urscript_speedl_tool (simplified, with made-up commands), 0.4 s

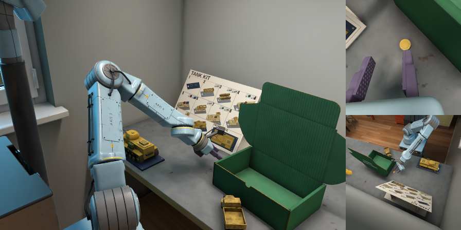R 184 604 958, 75 66 7, 9 1 -100, 44. Camera 663, 1 41 91, 100 -1 0

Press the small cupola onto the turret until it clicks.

speedl(in_tool([-0.017, 0.016, 0.038, -0.48, 0.06, 0.43]), a=5)
rq_move(98)
